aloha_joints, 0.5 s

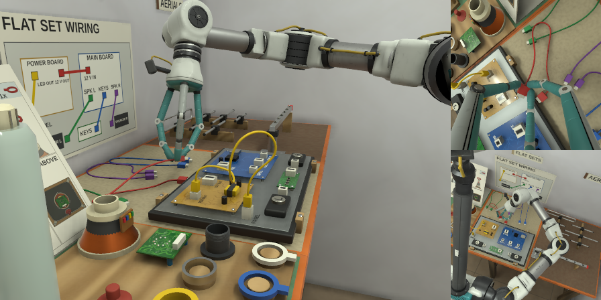R joints 114 30 -86 82 -71 81 -64, 647 35 815, -6 38 -92, 43 -82 -37, 14, tips 0 -17 200, 11 3 201, 0 12 199. Torso joints 117. Base. Camera 315 671 1042, 32 -90 -29, -94 -34 1
[1.995, 0.532, -1.503, 1.439, -1.240, 1.409, -1.123, 0.08, 0.000, -0.017, 0.200, 0.011, 0.003, 0.201, 0.000, 0.012, 0.199, 0.117, 0.000, 0.000, 0.000]

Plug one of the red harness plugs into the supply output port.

[1.797, 0.705, -1.327, 1.620, -1.191, 1.226, -1.713, 0.00, 0.000, -0.006, 0.196, 0.003, 0.004, 0.199, 0.010, 0.000, 0.194, 0.117, 0.000, 0.000, 0.000]
